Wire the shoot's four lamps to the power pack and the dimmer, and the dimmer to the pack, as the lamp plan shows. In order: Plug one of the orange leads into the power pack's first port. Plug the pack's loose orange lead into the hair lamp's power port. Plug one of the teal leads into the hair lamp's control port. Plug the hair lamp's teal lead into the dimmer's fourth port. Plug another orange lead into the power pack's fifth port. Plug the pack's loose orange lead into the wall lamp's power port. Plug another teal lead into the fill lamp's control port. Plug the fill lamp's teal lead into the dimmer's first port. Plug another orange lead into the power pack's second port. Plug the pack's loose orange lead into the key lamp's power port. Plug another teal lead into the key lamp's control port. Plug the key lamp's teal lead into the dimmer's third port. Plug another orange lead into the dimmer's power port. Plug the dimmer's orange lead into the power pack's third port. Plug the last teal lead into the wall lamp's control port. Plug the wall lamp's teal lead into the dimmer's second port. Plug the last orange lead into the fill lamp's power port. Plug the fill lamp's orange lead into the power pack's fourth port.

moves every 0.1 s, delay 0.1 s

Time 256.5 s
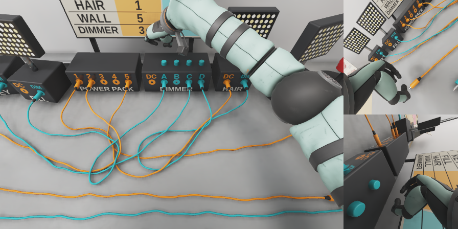C552 R492572377515582556403500526008t515525591i515554591m505536562e556550295 L374590275500600500494500400011t514477591i515444591m506463562e382513187 E500534

R502498498
hold
hold
L507507499
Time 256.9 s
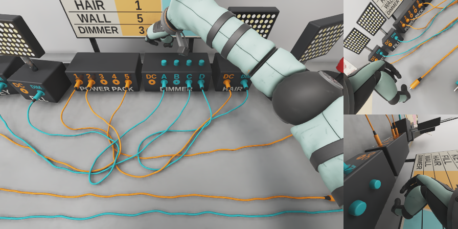C552 R492572377515582556403500526008t515525591i515554591m505536562e556550296 L374589275500600500494500400011t514477591i515444591m506463562e382513187 E500534

L513516499
L512521499
L508522499
L504517499
